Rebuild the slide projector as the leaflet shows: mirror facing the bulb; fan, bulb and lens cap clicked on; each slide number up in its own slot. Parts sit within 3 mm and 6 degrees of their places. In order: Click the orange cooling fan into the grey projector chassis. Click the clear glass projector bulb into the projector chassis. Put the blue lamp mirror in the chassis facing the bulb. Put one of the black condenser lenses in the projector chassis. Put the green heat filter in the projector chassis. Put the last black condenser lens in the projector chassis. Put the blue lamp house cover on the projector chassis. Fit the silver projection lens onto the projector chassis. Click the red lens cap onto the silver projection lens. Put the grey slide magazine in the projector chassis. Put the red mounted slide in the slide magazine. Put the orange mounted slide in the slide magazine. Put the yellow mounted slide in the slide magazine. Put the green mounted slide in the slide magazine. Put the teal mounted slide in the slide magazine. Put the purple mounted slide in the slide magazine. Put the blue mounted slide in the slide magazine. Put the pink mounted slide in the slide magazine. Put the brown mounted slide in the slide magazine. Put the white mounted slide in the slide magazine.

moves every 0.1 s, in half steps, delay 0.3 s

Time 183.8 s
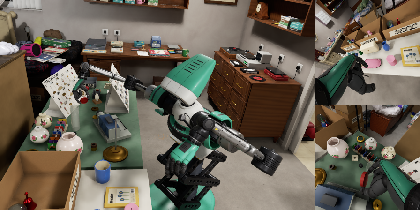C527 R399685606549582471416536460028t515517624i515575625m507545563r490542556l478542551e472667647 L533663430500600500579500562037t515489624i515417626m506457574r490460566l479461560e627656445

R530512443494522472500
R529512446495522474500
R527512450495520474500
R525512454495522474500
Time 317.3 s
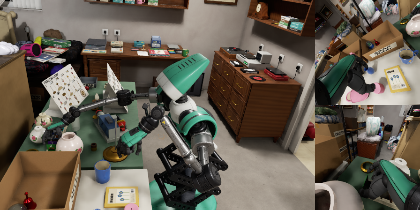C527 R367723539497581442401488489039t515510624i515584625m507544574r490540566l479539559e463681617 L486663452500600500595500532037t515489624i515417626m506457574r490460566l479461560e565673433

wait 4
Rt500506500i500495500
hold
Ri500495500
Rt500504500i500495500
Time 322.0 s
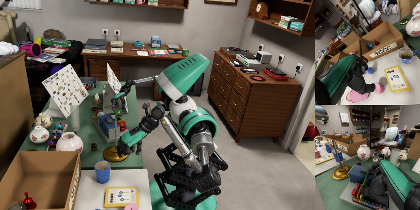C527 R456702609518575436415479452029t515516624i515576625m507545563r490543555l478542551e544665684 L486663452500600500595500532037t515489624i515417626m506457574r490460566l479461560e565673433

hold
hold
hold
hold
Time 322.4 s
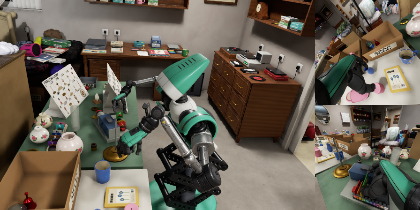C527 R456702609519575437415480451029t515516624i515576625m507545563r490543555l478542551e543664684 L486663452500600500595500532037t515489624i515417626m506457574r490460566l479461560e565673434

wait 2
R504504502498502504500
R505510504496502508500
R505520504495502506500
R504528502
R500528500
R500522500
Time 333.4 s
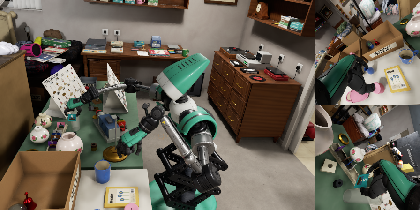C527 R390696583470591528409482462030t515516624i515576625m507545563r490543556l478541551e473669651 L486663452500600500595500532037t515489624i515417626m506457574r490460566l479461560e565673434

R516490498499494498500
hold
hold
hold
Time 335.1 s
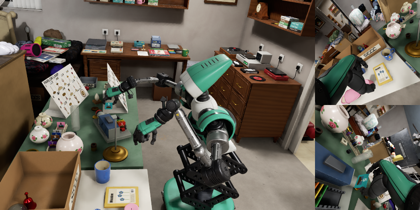C527 R441690617471591529408481467030t515516624i515576625m507545563r490543556l478541551e528668676 L502663473499600500599501515037t515489624i515417626m506457574r490460566l479461560e576673441

hold
hold
hold
hold
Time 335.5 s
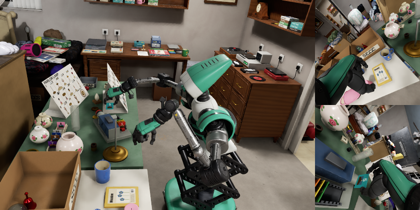C527 R439691617471591529407482467030t515516624i515576625m507545563r490543556l478541551e529669677 L501663474500600500599500515037t515489624i515417626m506457574r490460566l479461560e576673442

hold
hold
hold
R513504498500496500500
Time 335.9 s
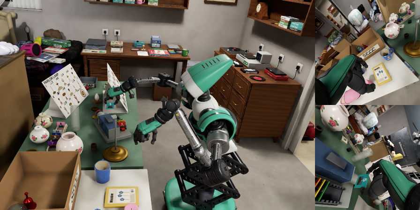C527 R440691617471591529407481467030t515516624i515576625m507545563r490543556l478541551e529668677 L501663474500600500599500515037t515489624i515417626m506457574r490460566l479461560e576673442

R527514492498492501500
R544526489500488503500
R556534485500484503500
R557536482500484503500t500512499i501488498l500501500
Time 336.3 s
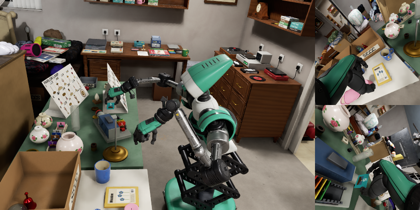C527 R442693616470591528409481464030t515516624i515576625m507545563r490543556l478541551e530669678 L501663474500600500599500515037t515489624i515417626m506457574r490460566l479461560e576673442

R547534482498486501500
R533526488500490500500
R521518492500492500500
R512510496
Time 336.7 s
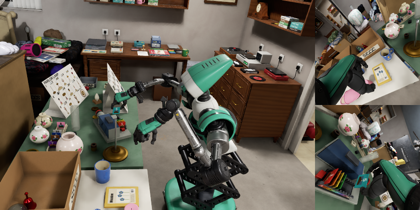C527 R453700613465590524413479455030t515515624i515576625m507545563r490543556l478542551e537671683 L501663474500600500599500515037t515489624i515417626m506457574r490460566l479461560e576673442

hold
R500498500
hold
hold
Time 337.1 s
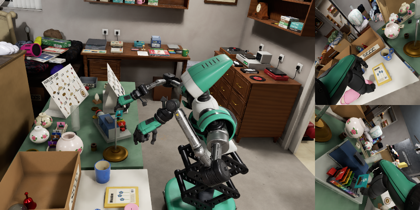C527 R456703612464590523415479452030t515515625i515576625m507545563r490543556l478542551e539671685 L501663474500600500599500515037t515489624i515417626m506457574r490460566l479461560e576673442

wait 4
R501504494497498502500
R501510492495498504500
R502520493
R500526497
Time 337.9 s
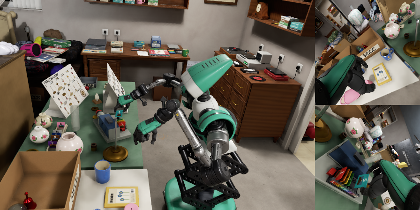C527 R456702611464590523415478452030t514515625i515576625m507545563r490543556l478542551e539671685 L501663474500600500599500515037t515489624i515417626m506457574r490460566l479461560e576673442

R500526500
R500522500
R502518499
R502514499
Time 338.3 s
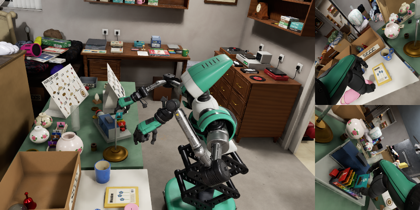C527 R456707610463590521416476452030t514515625i515576625m507545563r490543556l478542551e540673685 L501663474500600500599500515037t515489624i515417626m506457574r490460566l479461560e576673442

R504508502
R505504504
R501506502502500499500
R497510500504500495500
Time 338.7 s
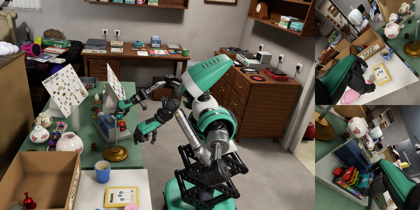C527 R456711610463590521416476452030t514515625i515576625m507545563r490543556l478542551e540674685 L501663474500600500599500515037t515489624i515417626m506457574r490460566l479461560e576673442

R493516498506500488500
R492518496508500487500
R495518496507500490500
R498516497504500492500
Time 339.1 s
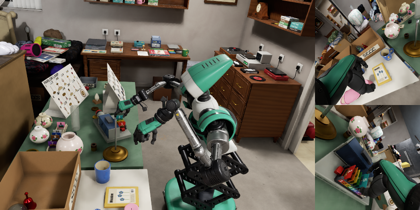C527 R456712610465591522415479451030t515516625i515576625m507545563r490543556l478542551e538674684 L501663474500600500599500515037t515489624i515417626m506457574r490460566l479461560e576673442

R499512498502500496500
R500508500
R500504500502500499500
Re497492500
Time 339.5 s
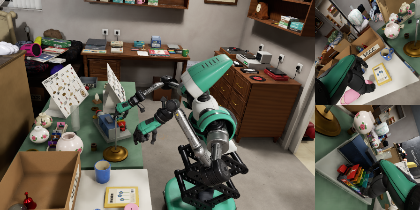C527 R455716609472592526414488450030t514515625i515576625m507545563r490543556l478542551e535675681 L501663474500600500599500515037t515489624i515417626m506457574r490460566l479461560e576673442

hold
hold
Rt501509499i501491499
R501498502t500503500i500497500
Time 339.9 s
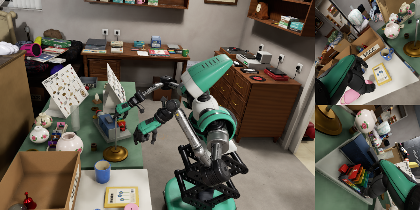C527 R455717610473592527414489450030t514516625i515576625m507545563r490543556l478542551e535675681 L501663474500600500599500515037t515489624i515417626m506457574r490460566l479461560e576673442

R502500503t500499500i500501500
R504496502i500501500
R503480500t500498500i500501500
R500462500t500497500i500501500
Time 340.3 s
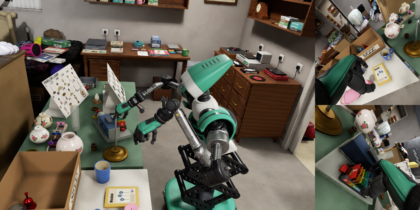C527 R455717610472592527414489450031t514515625i515577626m507545563r490543556l478542551e535674681 L501663474500600500599500515037t515489624i515417626m506457574r490460566l479461560e576673442

R494446499497502500500
R485440496497504500500i500503500m500499503r500498502l500499502
R460446487492510499500t500497500i500505500m500499506r500499503l500499503
R436454475485516496500t501497500m500500506r500500505l501498505
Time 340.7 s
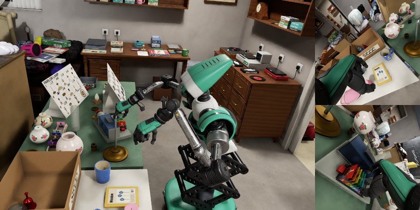C527 R455710610473593526414488451035t514512625i515579625m507545563r490543556l478542551e535673681 L501663474500600500599500515037t515489624i515417626m506457574r490460566l479461560e576673442

R427462470482520496500t501498500m500500506r500499506l501499503
R433466471483518498500m500500505r500499503l501498504e451490452
R449472478489514498500m500499504r500500502
R466480488493510500500r500500502l500499503
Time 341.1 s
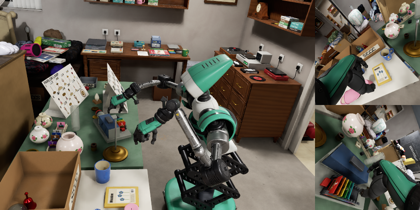C527 R444700605478595520409487461039t515510625i515584625m507544570r490542561l478540556e526672674 L501663474500600500599500515037t515489624i515417626m506457574r490460566l479461560e576673442

R484492495
Rr500500502
Rr500500502
hold
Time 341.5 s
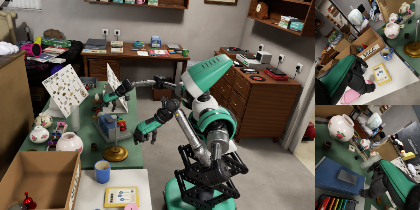C527 R436696602480597516406486469039t515509625i515584625m507543574r490541564l478539559e521670668 L501663474500600500599500515037t515489624i515417626m506457574r490460566l479461560e576673442

Rr500499501
B504500503
B510499508
B517498513
B524498518
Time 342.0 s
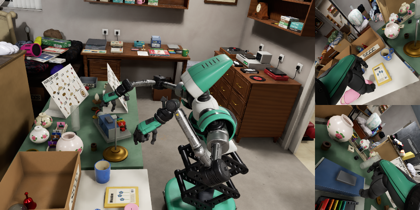C527 R436696601479597516406485469039t515509625i515584625m507543574r490540566l478539559e520670668 L501663473500600500599500515037t515489624i515417626m506457574r490460566l479461560e576673441

B529498522
R499500498 B532497525
B534497527
B535497527
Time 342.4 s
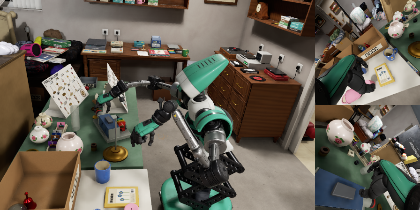C527 R425696592479597515408485464039t515509625i515584625m507543574r490540566l478539559e506670663 L496663468500600500598500520037t515489624i515417626m506457574r490460566l479461560e573673439

B533498525
B530498523
B526498520
B519498515
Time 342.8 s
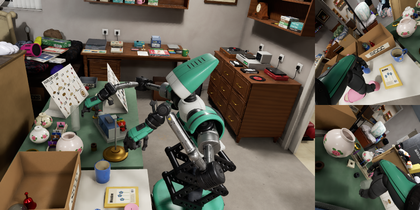C527 R409696577478597513411485457039t515509625i515584625m507543574r490540566l478539559e484670653 L490663458500600500596500527037t515489624i515417626m506457574r490460566l479461560e569673436

B512499509
hold
hold
hold
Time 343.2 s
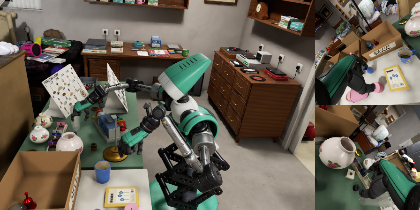C527 R401697567477597512413486453039t515509625i515584625m507543574r490540566l478539559e474670648 L487664452500600500595500532037t515489624i515417626m506457574r490460566l479461560e567673434

hold
hold
R481508492496504498500
R462516479490510497500
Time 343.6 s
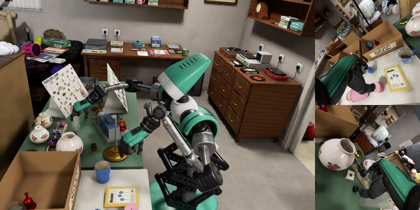C527 R401696567477597512413485453039t515509625i515584625m507543574r490540566l478539559e472670647 L487663452500600500595500532037t515489624i515417626m506457574r490460566l479461560e566673434

R438530467486518495500
R420540457482524493500
R410546450480526493500
R410546447478526494500e476512405
